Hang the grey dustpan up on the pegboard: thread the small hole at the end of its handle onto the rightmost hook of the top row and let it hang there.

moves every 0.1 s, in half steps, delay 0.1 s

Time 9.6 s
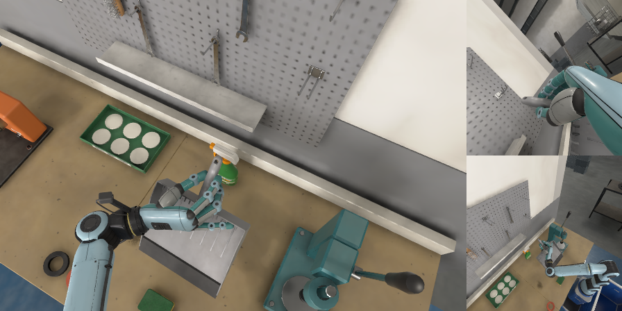C562 R489664319558509581580478444016t520548647i527583652m504580646r485567639l455647601e446647186

R542382496496488499500
R543382498496488499500
R539380499498488499500
R537382501495488497500
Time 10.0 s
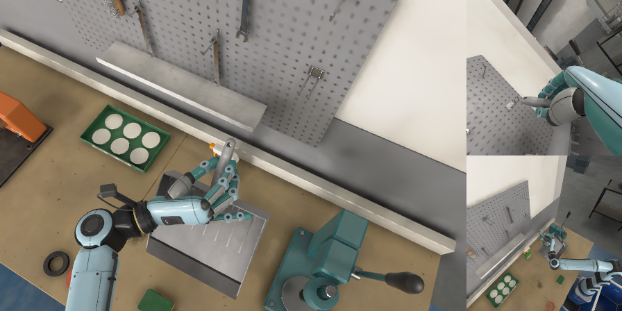C562 R497644319553510584584476450016t520548647i527583652m504580646r485567639l455647601e449646177

R540382502497488497500
R545384507495490497500
R553390514498490499500
R559394522498490499500
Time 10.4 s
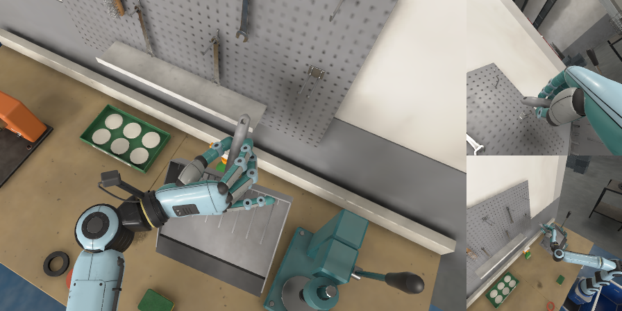C562 R504624320547511587586474456016t520548647i527583652m504580646r485567639l455647601e450645174

R567402529498492499500
R572408534498492499500
R574424539498494499500
R574434539
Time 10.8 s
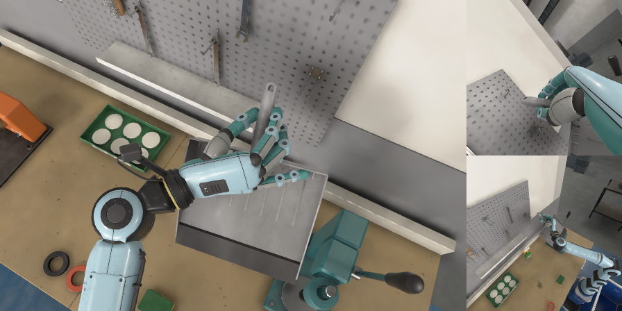C562 R515608325543512590588473461016t520548647i527583652m504580646r485567639l455647601e451646180

R563452536500498498500
R548466529500498498500
R527478516
hold
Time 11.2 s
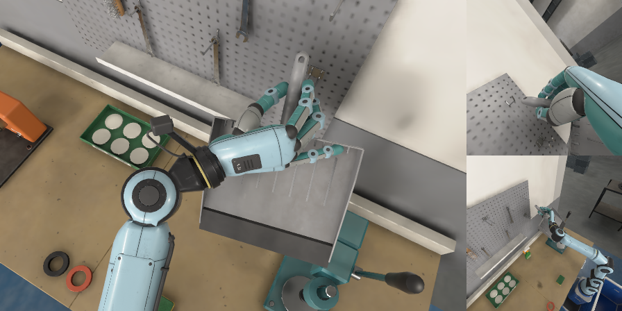C562 R525600331541512590589472463016t520548647i527583652m504580646r485567639l455647601e455647190

hold
R500500502
hold
hold
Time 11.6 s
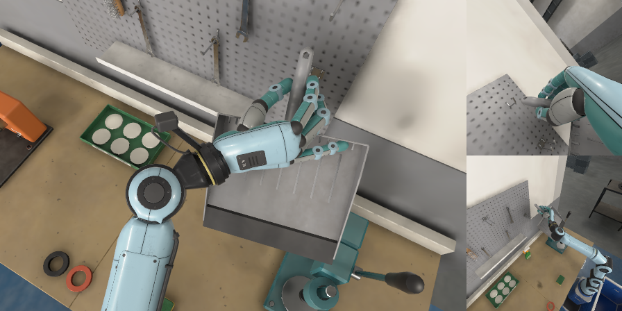C562 R526599331541511590589472463016t520548647i527583652m504580646r485567639l455647601e455648192

hold
R505492505496500501500
R513484511
R521476519494500501500
R525470525492500502500
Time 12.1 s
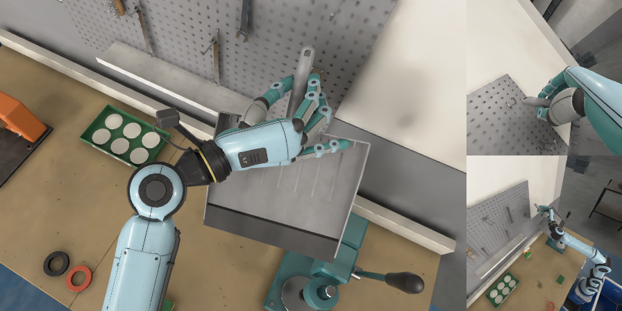C562 R527598332541512590589472463016t520548647i527583652m504580646r485567639l455647601e456648194

R531466532492500502500
R531462534493500504500
R526464537
R520470538
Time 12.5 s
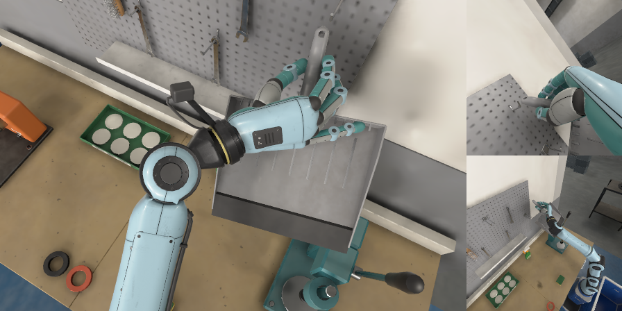C562 R532593337541516590589472464016t520548647i527583652m504580646r485567639l455647601e459652205

R515480535
R511488528
R506492517
hold
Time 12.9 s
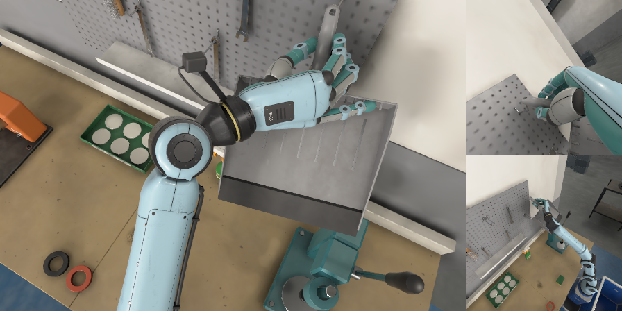C562 R535589343541517590589473465016t520548647i527583652m504580646r485567639l455647601e463658218

hold
hold
hold
hold
R500506500
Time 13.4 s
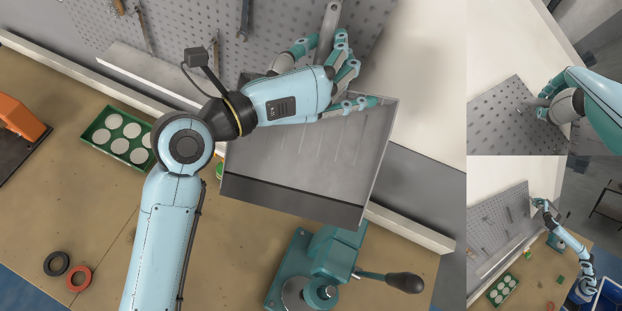C562 R535588344541517590589473464016t520548647i527583652m504580646r485567639l455647601e464659221

R500510502
R501512504
R501512506
R501512504
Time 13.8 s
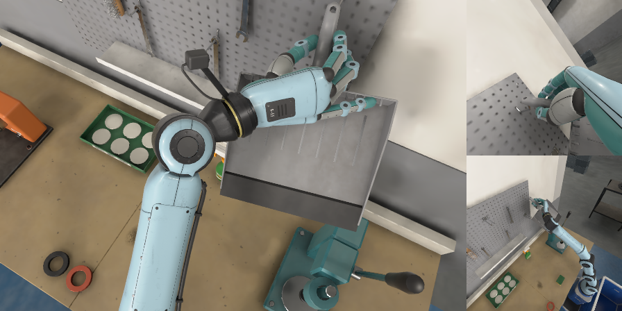C562 R536590345541516590589472464016t520548647i527583652m504580646r485567639l455647601e464658220

R503512503
R503512503
R503510503500500498500
R501512506505500497500
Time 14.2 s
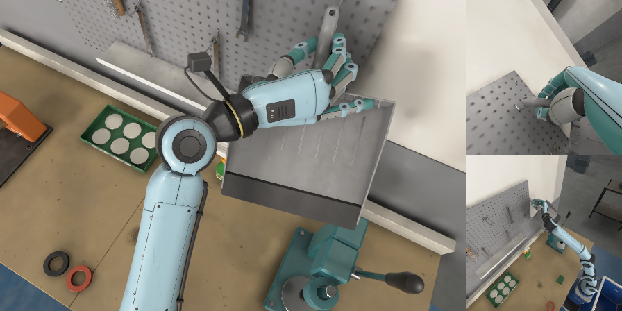C562 R536592346541516590589473464016t520548647i527583652m504580646r485567639l455647601e463658219

R501512506509502496500
R501514506511502495500
R501514506513502495500
R501512506515502494500
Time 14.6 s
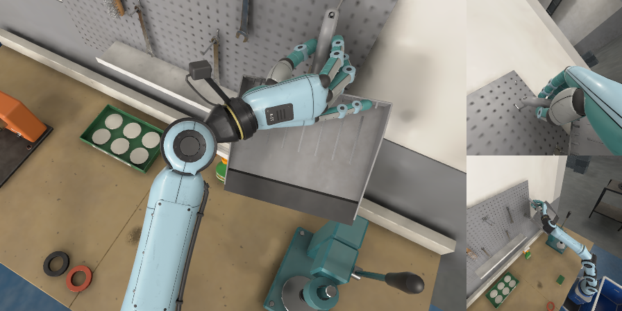C562 R536594347542510590588472462016t520548647i527583652m504580646r485567639l455647601e463657216

R502514508515504494500
R500516510517504494500
R500516508517504494500
R500512508519504495500
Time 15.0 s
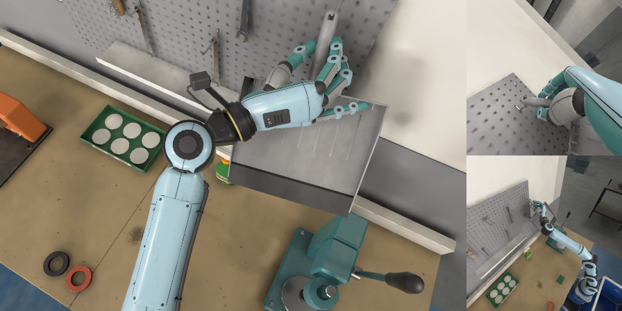C562 R537596349544499590586473457016t520548647i527583652m504580646r485567639l455647601e462656215

R500512508519504495500
R502512510517504496500
R502512510517504494500
R503510512517504494500
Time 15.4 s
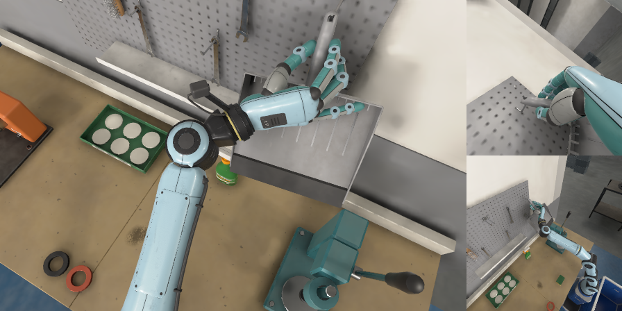C562 R537598350546487588584476452016t520548647i527583652m504580646r485567638l455647601e462656216

R501510512519502493500
R501510512519502495500
R501510512519502495500
R501510514519504495500
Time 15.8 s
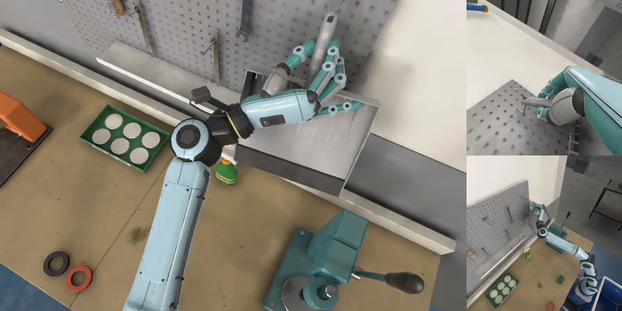C562 R538599352547475585583478448016t520548647i527583652m504580646r485567638l455647601e462658219

R503510514520504497500
R503508514522504497500
R501508514522504497500
R502506516520504497500
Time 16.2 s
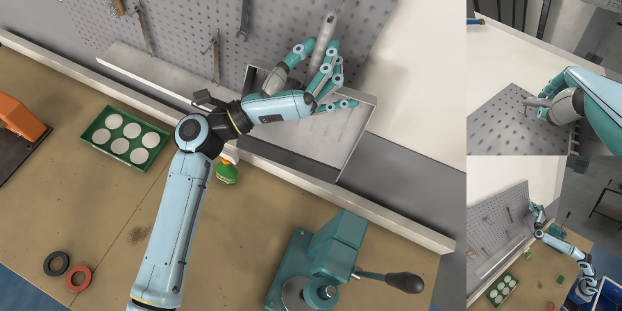C562 R538600354548464580581483444016t520548647i527583652m504580646r485567638l455647601e463661224

R501504514518504500500
R501504512516504500500
R500502508513502501500
R501502504506502500500
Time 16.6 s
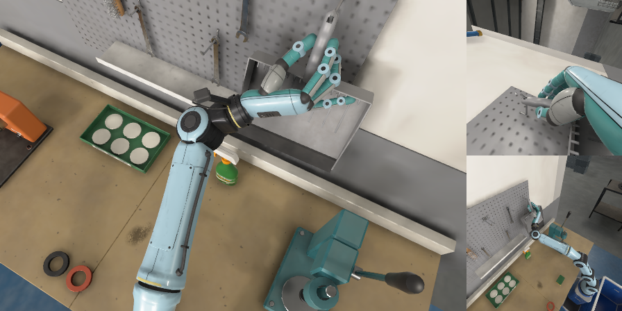C562 R538601356549455574580489440016t520548647i527583652m504580646r485567638l455647601e464665231

hold
R500500500
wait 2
Rt500487500i500510500m500508499r501506499l499502497
Rt504484501m501506498r502506499l498503496
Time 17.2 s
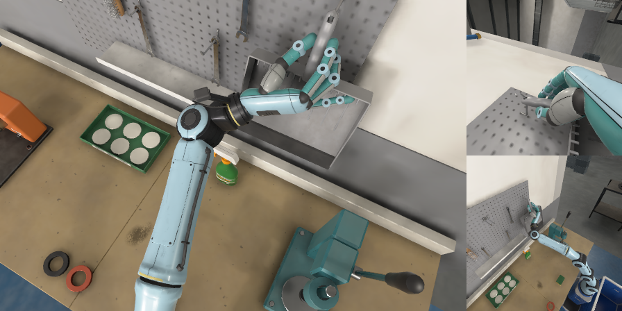C562 R538601356550453573579490440016t520548647i527583652m504580646r485567638l455647601e464666233

Rt507483501i499510500m501506498r502506499
R500500498502500500500t503480501i500506500m500509500r503506498l499500499
Rt497481499i501500500m499511501r502506498l501500500
Rt494486499i501498500r501506498l501499501
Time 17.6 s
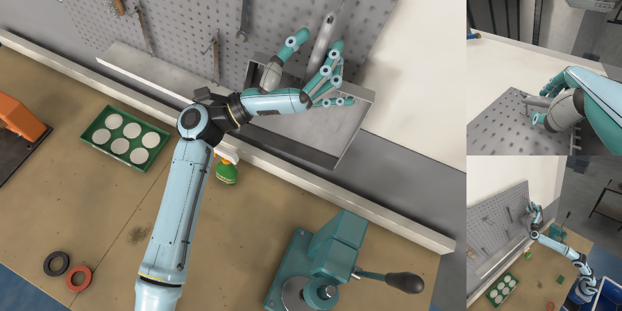C562 R538601356550453573579490440043t525531648i526594652m505588645r488574637l453649598e465666233

Rt495494499m499504501r498508500l501498503
Ri500498500r496510502
Rr496511503l502497504
Rr498511502l502498502
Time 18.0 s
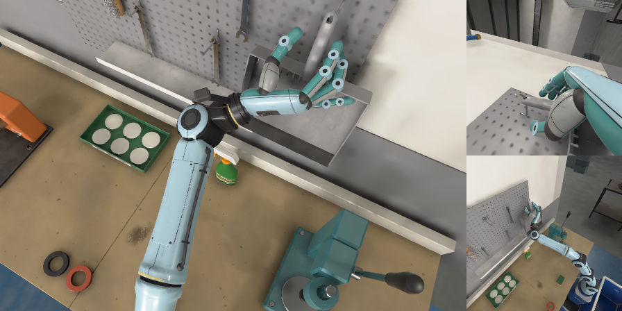C562 R538601356550453573579491440059t519518647i527592652m503597646r487584636l454648600e464666233

Rr500508500l501499501
Rl500500499
Rl500501498
Rl499502498
